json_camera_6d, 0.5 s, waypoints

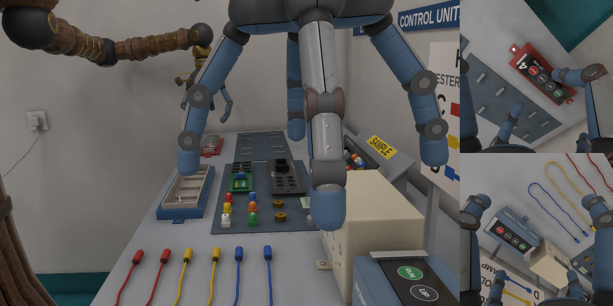R 70 1 335, 7 96 28, 8 -28 96, 195, tips 0 -110 179, 109 0 179, 0 109 179, -109 0 179. L -75 -121 1302, 7 96 28, -100 5 7, 79, tips 0 50 179, 146 0 158, 0 -49 179, -144 0 159. Base. Camera 351, -7 -96 -28
{"right": {"position": [0.070, 0.001, 0.335], "rotation": [-0.994, 0.043, 0.099, 0.083, -0.281, 0.956], "gripper": 0.195, "thumb": [0.000, -0.110, 0.179], "index": [0.109, 0.000, 0.179], "middle": [0.000, 0.109, 0.179], "ring": [-0.109, 0.000, 0.179]}, "left": {"position": [-0.075, -0.121, 1.302], "rotation": [-0.050, 0.284, -0.957, -0.996, 0.054, 0.068], "gripper": 0.079, "thumb": [0.000, 0.050, 0.179], "index": [0.146, 0.000, 0.158], "middle": [0.000, -0.049, 0.179], "ring": [-0.144, 0.000, 0.159]}, "base": [0.000, 0.000, 0.000]}

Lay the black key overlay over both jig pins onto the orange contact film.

{"right": {"position": [0.070, 0.001, 0.334], "rotation": [-0.994, 0.043, 0.099, 0.083, -0.282, 0.956], "gripper": 0.195, "thumb": [0.000, -0.110, 0.179], "index": [0.109, 0.000, 0.179], "middle": [0.000, 0.109, 0.179], "ring": [-0.109, 0.000, 0.179]}, "left": {"position": [-0.081, -0.159, 1.262], "rotation": [-0.052, 0.282, -0.958, -0.996, 0.050, 0.069], "gripper": 0.079, "thumb": [0.000, 0.050, 0.179], "index": [0.146, 0.000, 0.157], "middle": [0.000, -0.049, 0.179], "ring": [-0.146, 0.000, 0.158]}, "base": [0.000, 0.000, 0.000]}
